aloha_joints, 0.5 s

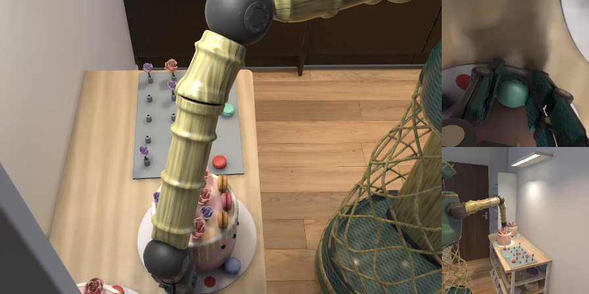R joints 102 7 22 73 138 47 -7, 829 -144 32, -13 -10 -99, 65 -76 -1, 39. Torso joints 802. Camera 1009 277 1169, -34 -49 -80, -82 58 0
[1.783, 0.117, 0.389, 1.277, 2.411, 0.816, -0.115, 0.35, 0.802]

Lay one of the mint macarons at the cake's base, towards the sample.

[1.783, 0.118, 0.390, 1.278, 2.410, 0.816, -0.115, 0.48, 0.802]
